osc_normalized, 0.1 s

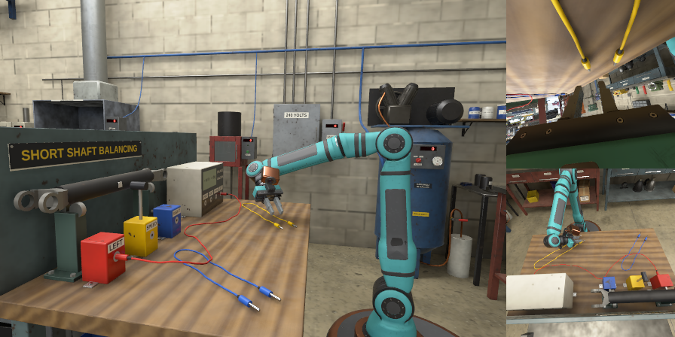R 511 50 62, -48 66 -58, -81 -59 0, 29. Base. Camera 356 1171 351, 22 -97 -11, -98 -22 2

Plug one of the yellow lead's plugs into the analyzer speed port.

[-0.001, -0.002, -0.027, 0.000, 0.000, 0.000, 0.47, 0.000, 0.000, 0.000]
